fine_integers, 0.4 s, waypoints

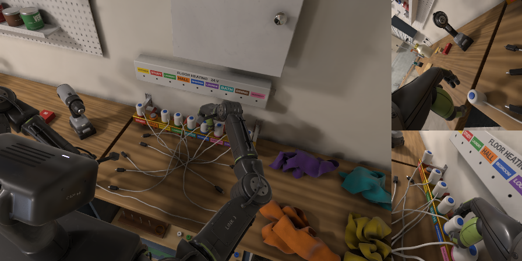R 677 -91 120, 9 12 -99, 70 70 15, 27, tips 14 25 124, 23 67 125, 6 67 125, -10 43 56, -22 42 51. L 312 262 83, -7 21 -97, -58 -80 -13, 51, tips 14 -14 124, 23 -80 125, 6 -80 126, -10 -41 66, -22 -39 59. Base. Camera -59 -299 875, 66 22 -72, 33 -94 1
67731,-9106,12005,11789,28632,2315,2744,1411,2476,12365,2349,6726,12514,558,6716,12487,-998,4309,5614,-2198,4202,5089,31206,26214,8301,-28123,8991,1945,5100,1439,-1374,12390,2345,-7975,12499,615,-7972,12553,-986,-4051,6593,-2162,-3948,5946,0,0,0

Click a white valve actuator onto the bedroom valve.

67738,-9175,12166,11801,28702,2227,1288,1715,5480,11321,2161,5204,12038,537,5273,11957,-1020,4252,5596,-2163,4203,5079,31344,26208,8287,-28125,9103,1855,5127,1444,-1295,12388,2355,-8034,12492,614,-7967,12557,-987,-4052,6579,-2142,-3948,5949,7,-41,1
